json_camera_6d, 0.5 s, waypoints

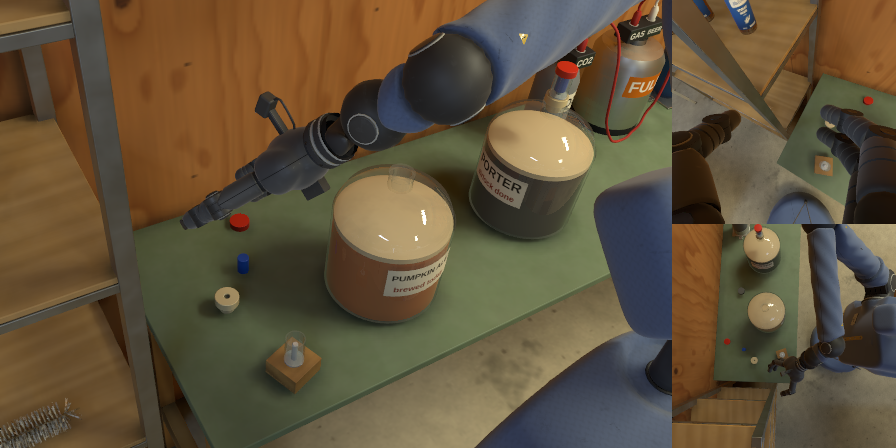R -141 -34 979, -70 32 64, 51 -41 76, 97, tips 0 -65 177, 15 54 178, -15 54 178. Camera 1844, 9 -70 -71
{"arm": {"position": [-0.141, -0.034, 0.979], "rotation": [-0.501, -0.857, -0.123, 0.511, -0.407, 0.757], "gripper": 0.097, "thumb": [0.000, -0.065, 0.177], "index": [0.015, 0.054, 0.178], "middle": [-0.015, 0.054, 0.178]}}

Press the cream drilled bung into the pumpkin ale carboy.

{"arm": {"position": [-0.164, -0.008, 1.113], "rotation": [-0.514, -0.851, -0.107, 0.509, -0.402, 0.761], "gripper": 0.069, "thumb": [0.000, -0.047, 0.177], "index": [0.015, 0.043, 0.178], "middle": [-0.015, 0.043, 0.178]}}
